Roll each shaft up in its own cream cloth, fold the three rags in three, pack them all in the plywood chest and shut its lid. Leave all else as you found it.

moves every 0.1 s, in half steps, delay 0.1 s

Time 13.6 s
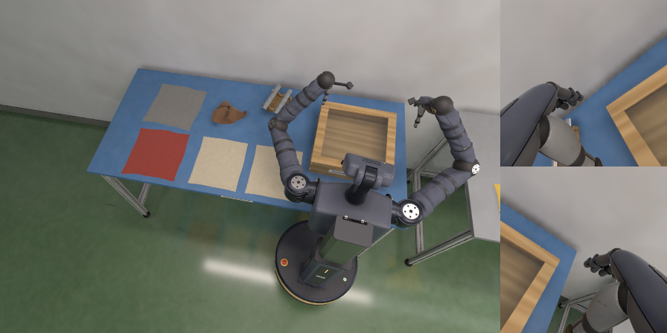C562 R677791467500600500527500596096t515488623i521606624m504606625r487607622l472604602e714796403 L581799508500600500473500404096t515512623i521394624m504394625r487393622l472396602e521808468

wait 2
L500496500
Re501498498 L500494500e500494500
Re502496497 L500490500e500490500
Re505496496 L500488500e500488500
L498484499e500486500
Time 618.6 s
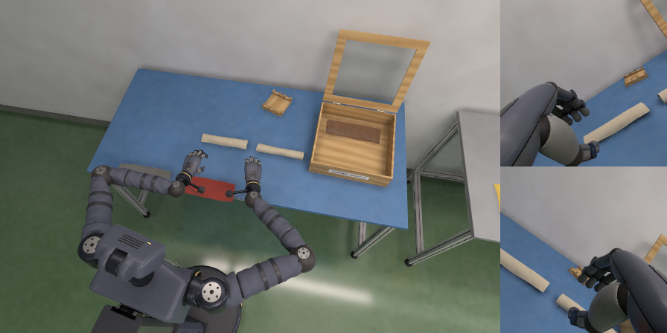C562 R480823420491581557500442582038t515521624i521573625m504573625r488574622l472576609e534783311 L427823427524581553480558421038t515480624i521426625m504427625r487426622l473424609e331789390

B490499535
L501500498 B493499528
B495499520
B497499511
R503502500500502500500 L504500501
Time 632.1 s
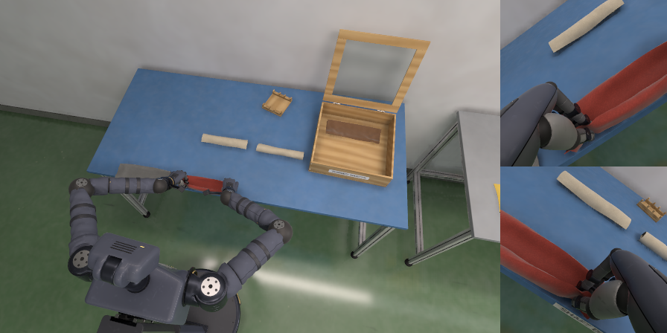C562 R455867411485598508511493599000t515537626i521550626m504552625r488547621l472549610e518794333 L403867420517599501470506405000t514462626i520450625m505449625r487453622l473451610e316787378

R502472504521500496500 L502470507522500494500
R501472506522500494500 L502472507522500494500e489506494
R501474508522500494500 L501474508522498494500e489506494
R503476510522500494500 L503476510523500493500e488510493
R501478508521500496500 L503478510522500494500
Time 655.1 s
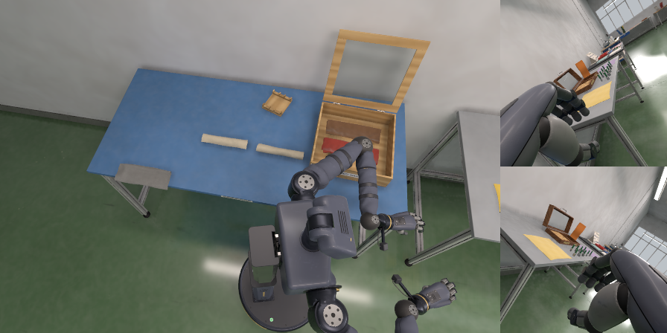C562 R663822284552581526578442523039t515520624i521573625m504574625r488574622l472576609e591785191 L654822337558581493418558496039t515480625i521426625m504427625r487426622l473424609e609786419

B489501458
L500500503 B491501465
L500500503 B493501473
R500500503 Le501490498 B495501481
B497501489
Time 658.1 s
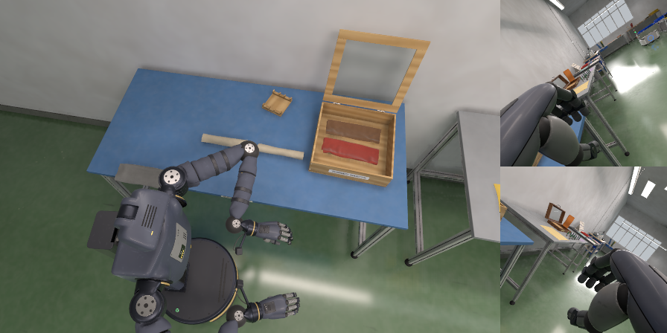C562 R518822278555581519580442513039t515520624i521573625m504574625r488574622l472576609e436785194 L516822332557581486419558506039t515480625i521426625m504427625r487426622l473424609e481785419

B451500497
B456500499
B462500500
B469500500
B475500500
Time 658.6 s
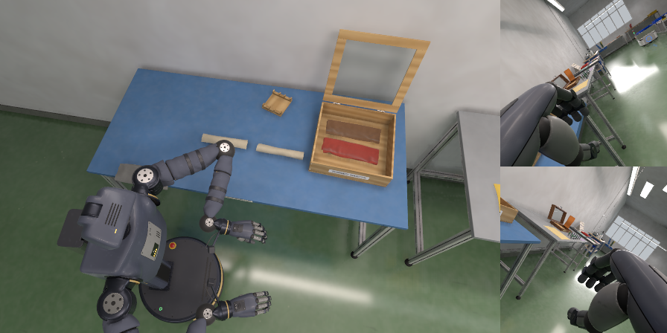C562 R495821279555581519580442513039t515520624i521573625m504574625r488574622l472576609e413785195 L492822333557581486419558506039t515480625i521426625m504427625r487426622l473424609e458785420

B481500500
B488500500
hold
B498500504
B498499510
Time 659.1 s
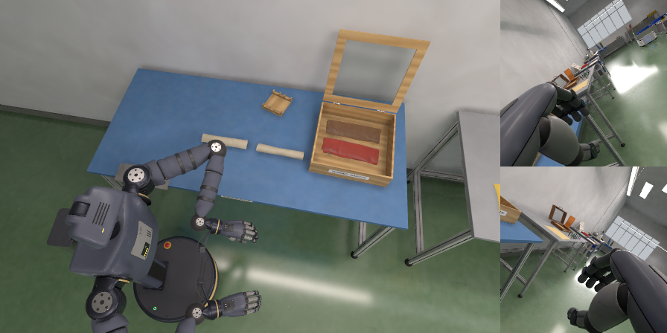C562 R489822280555581519581442513039t515520624i521573625m504574625r488574622l472576609e407785196 L487822333557581486419558506039t515480625i521426625m504427625r487426622l473424609e452785421

B496499518
B493499525
R498498503 B491499531
L498498503 B490499537
B488499543
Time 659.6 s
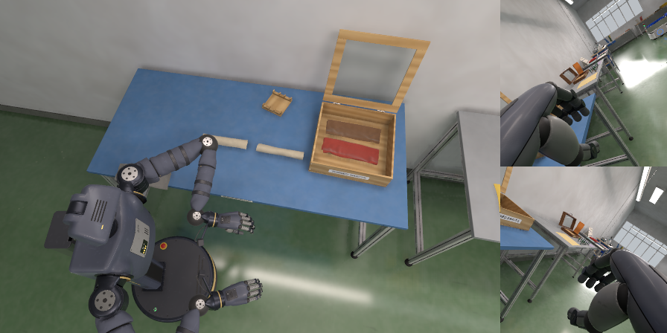C562 R490822294553581524579442521039t515520624i521573625m504574625r488574622l472576609e416785202 L482822347558581492418558498039t515480625i521426625m504427625r487426622l473424609e438785430

B486499549
R498498503500498500500 B484499554
B483499560
B482498565
L499500502 B480498569
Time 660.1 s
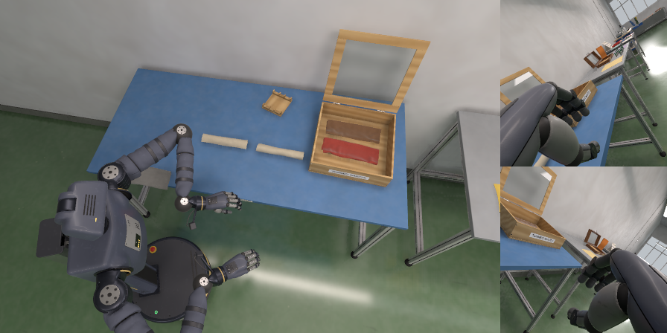C562 R485822324546581536572442539039t515520624i521573625m504574625r488574622l472576609e434785217 L466822373558581505421558480039t515480625i521426625m504427625r487426622l473424609e405785445

B479498571
B479498574
B478498577
R500500500 B477498579
B477498581
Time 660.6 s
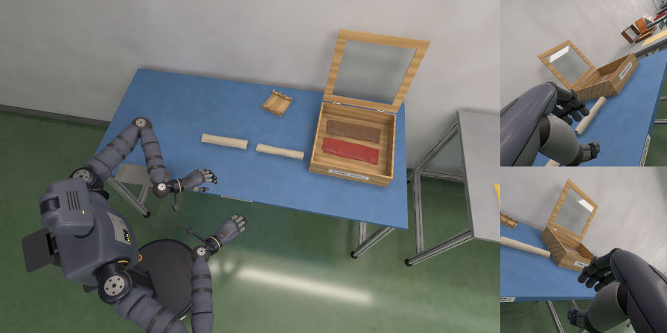C562 R469822360534581548558442558039t515520624i521573625m504574625r488574622l472576609e450785243 L436822402554581521430558458039t515480625i521426625m504427625r487426622l473424609e356785453

B477498582
B477498582
R498500499 B478497581
B478497581
B478497578
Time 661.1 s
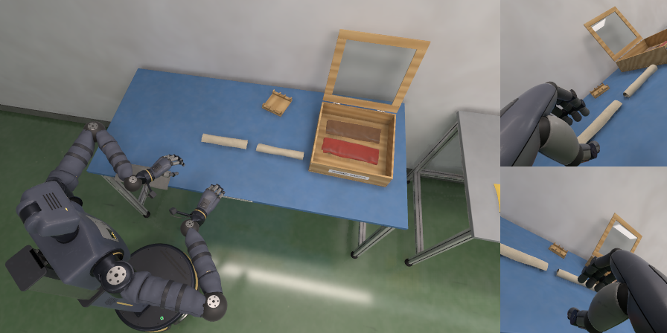C562 R440822392517581556537442573039t515520624i521573625m504574625r488574622l472576609e460785276 L396822421545581537447558438039t515480625i521426625m504427625r487426622l473424609e304785445

B479498574
B480498571
B481498569
B482498565
B483498559
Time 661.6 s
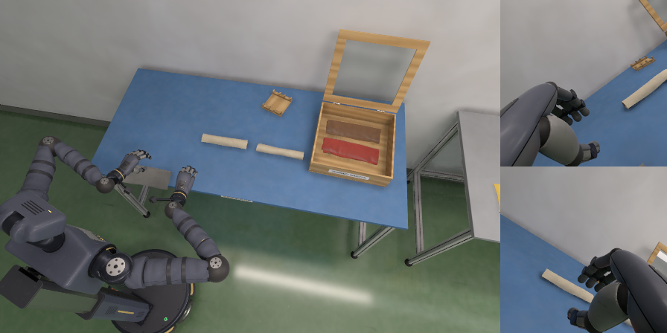C562 R408822411501581558515442580039t515520624i521573625m504574625r488574622l472576609e459785304 L357822427533581548466558426039t515480625i521426625m504427625r487426622l473424609e263785425

B484498554
B486498549
B488498543
R503500500 B490498537
B492498530
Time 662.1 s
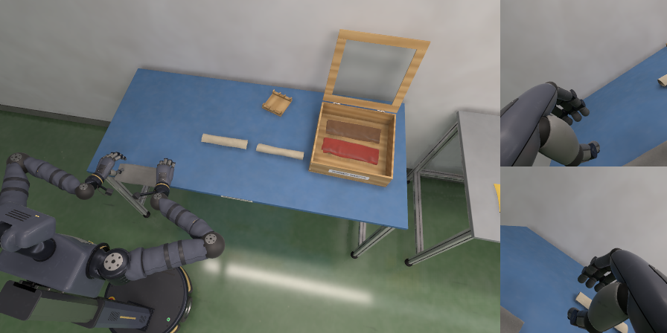C562 R385822418491581558500442582039t515520624i521573625m504574625r488574622l472576609e454785323 L332822425524581553480558421039t515480625i521426625m504427625r487426622l473424609e239785406

R503500500 L503500500 B494499524
B496499518
R503500500 L504500501 B498499512
hold
hold
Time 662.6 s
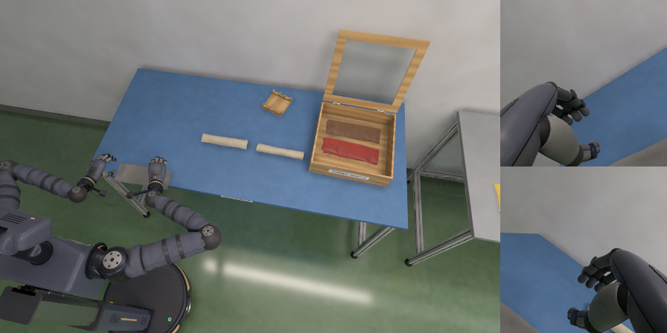C562 R378822420487581557496442582039t515520624i521573625m504574625r488574622l472576609e452785327 L325822424521581554484558420039t515480625i521426625m504427625r487426622l473424609e234785399

L500500500
R501500498500502500500
hold
R498500499
hold
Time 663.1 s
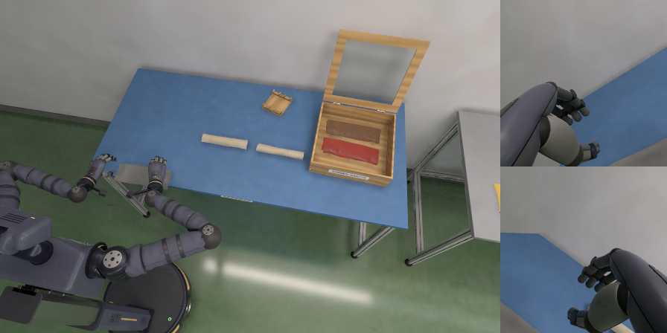C562 R378822420488581557497442582039t515520624i521573625m504574625r488574622l472576609e452785328 L325822424521581554485558420039t515480625i521426625m504427625r487426622l473424609e234785399

hold
R482526494506504499500t500499500i500501500m500501500r500501500l500501500 L483526502507504498500t500501500i500499500m500498500r500498500l500498500 B500500500
R465554486512510497500t500494500i500506500m500506500r500506500l500506500 L466554504514510498500t500506500i500494500m500494500r500494500l500494500
R455564483515512497500 L458566505517512498500e448530472
R454560484515512497500 L459564506515512497500t500504500
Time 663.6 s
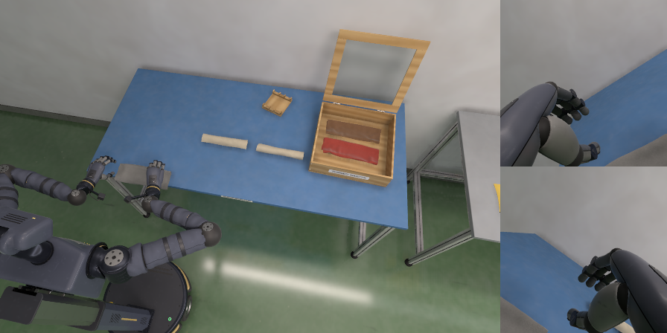C562 R372831418492577563500436577047t515516624i521578625m504578625r488578622l472581609e448794334 L319831425524576560481564426048t515484625i521422625m504422625r487421622l473419609e226790395

R457562484517512498500e461568543 L464564505515512497500
R462564483517510498500 L466566501517510498500
R474566482518506496500 L476568492518506496500
R488572480519502495500 L488570483519502495500e509554489
R494574478521500496500 L496572479521500496500e525558494
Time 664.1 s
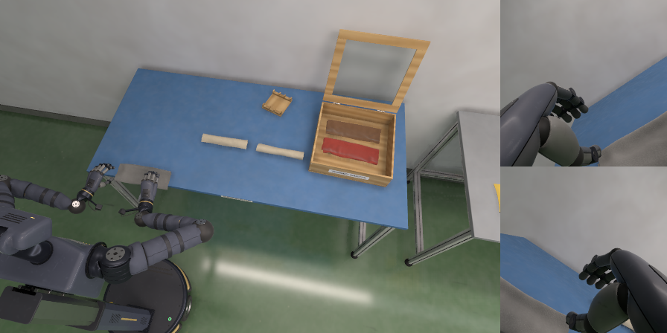C562 R364848413499565576504424565050t515514624i521579625m504579625r488580622l472582609e439812339 L312849424531565569478576439050t515485625i521420625m504421625r487420622l473418609e220802389

R497574478521500496500 L499572479521500496500e529560492
R497574485518500496500 L498572486518500496500e529558489
R496574495515498497500 L499574494514500495500e530552491
R499574502512500497500 L499574502511500496500e533548490
R502570504510500497500 L502568504510500497500e530544491
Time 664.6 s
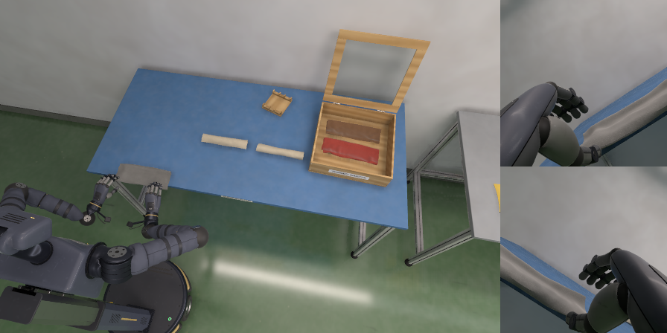C562 R364868410501552585501415552050t515514624i521579625m504579625r488580622l472582609e431825338 L311868421533552579481585452050t515485625i521420625m504421625r487420622l473418609e228817386

R502542504 L503542502
R502514501 L500512500502500501500
hold
hold
R504498524 L504500524
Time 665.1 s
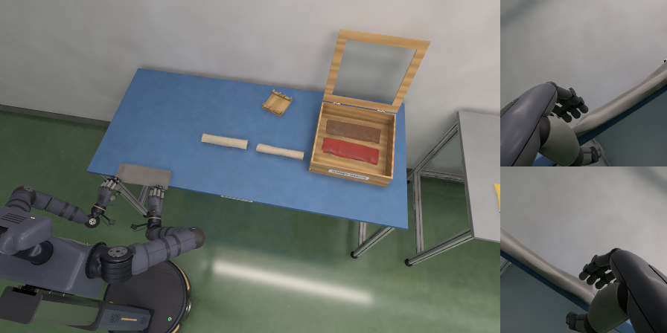C562 R364874411501550587500413550050t515514624i521579625m504579625r488580622l472582609e428828338 L312874421533550580481587454050t515485625i521420625m504421625r487420622l473418609e231820385

R512498547 L510500549
R513498555e492488524 L514498557
R512500550e492490524 L514498551
R507498531 L507498531
R503498510
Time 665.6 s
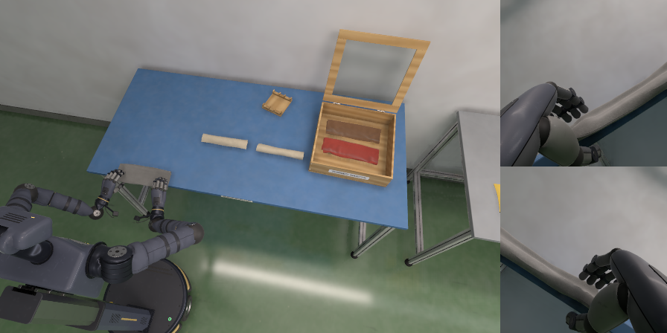C562 R366874423501550586501414550050t515514624i521579625m504579625r488580622l472582609e427826343 L314874434533550580481587454050t515485625i521420625m504421625r487420622l473418609e233818388

hold
hold
R498490499 L500492500
R498482499 L500482500
R500478497 L498476496e494486505
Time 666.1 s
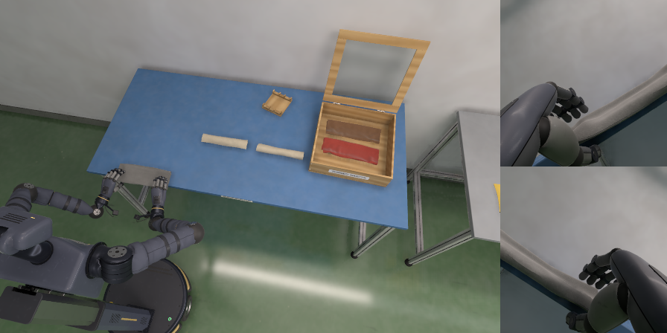C562 R366872423501550586501414550050t515514624i521579625m504579625r488580622l472582609e428825343 L314871434533550580481587454050t515485625i521420625m504421625r487420622l473418609e232817388

R501478493 L499478492e494484505
R500478497 L500478497e494486505
R500478503 L500478503
R501478506 L502478504
R500478503 L500478503
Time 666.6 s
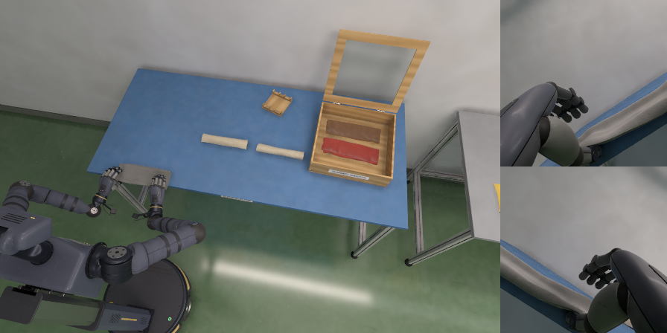C562 R366866423501550586501414550050t515514624i521579625m504579625r488580622l472582609e430822342 L314865433533550580481587454050t515485625i521420625m504421625r487420622l473418609e230814389

R502486501
L500496500
hold
hold
R501500506t500510500i500492500m500492500r500491500l500491500 L502500507t500490500i500508500m500508500r500509500l500508500
R501500511t500513500i500488500m500488500r500488500l500488500 L503500512t500487500i500512500m500512500r500512500l500512500
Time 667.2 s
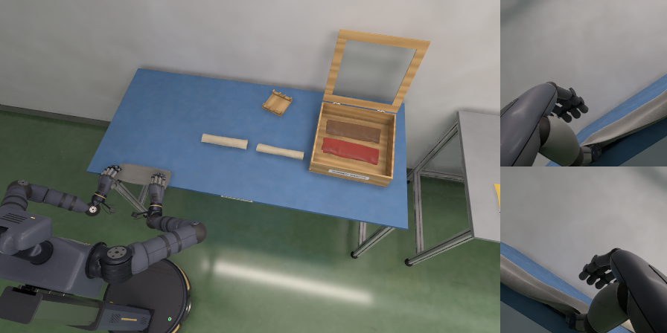C562 R366864423501550586500414550050t515514624i521579625m504579625r488579622l472582609e431822342 L314864434533550580481587454050t515485625i521421625m504421625r487420622l473419609e230813389

Rt500513500i500488500m500488500r500488500l500488500 Lt500488500i500512500m500512500r500512500l500512500
Rt500503500i500498500m500499500r500495500l500495500 Lt500498499i500501500m500501500r500505500l500505500
R500500500t500508498i500496499m500498499r500495500l500495500 Lt500492498i500503499m500501499r500505500l500504500
Rt500500499i500498500m500499500l500496500 Lt500499500i500501500m500501500r500504500l500504500
Rt500506498i500494499m500496499r500495500l500495500 L500500500t500493499i500505500m500504500r500504500l500504500
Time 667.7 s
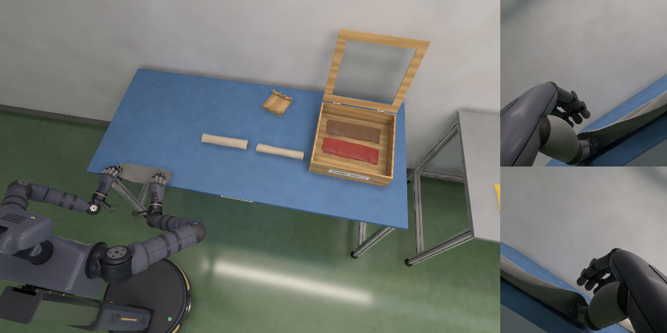C562 R367864425501550586501414550024t515529624i521567625m504569625r488566622l472568609e430821343 L314864435533550580481587454025t515471624i521432625m504431625r487434622l472432609e230813390

Rt501510497i500493498m500496499 Lt501490497i500506499m500505499
Rt500499501i500499500m500501500r500499500l500499500 Lt500501500i500501500m500502500r500498500l500498500
Rt500502500i500499500m500499500r500499500l500499500 Lt500499500i500501500r500502500l500502500
Rt499493502i500504501m500502501r500503500l500503500 Lt499507502i500497501m500498501r500499500l500499500
Ri500503501m500499501r500504500l500504500 Li500499500m500500501r500498500l500498500
